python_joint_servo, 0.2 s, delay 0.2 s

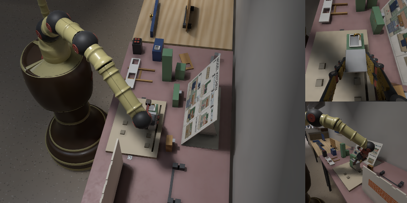R joints 49 48 26 50 28 81 41, 564 -417 100, 11 58 -81, 98 -18 0, 53. Torso joints 225. Base. Camera 596 -1389 1511, -1 61 -79, 100 -1 -2
arm.servo_j([0.854, 0.846, 0.450, 0.868, 0.485, 1.416, 0.710])
arm.gripper.move(0.053)
torso.move(0.225)
base.move(0.000, 0.000, 0.000)

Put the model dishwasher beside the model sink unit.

arm.servo_j([0.855, 0.858, 0.454, 0.865, 0.487, 1.404, 0.703])
arm.gripper.move(0.043)
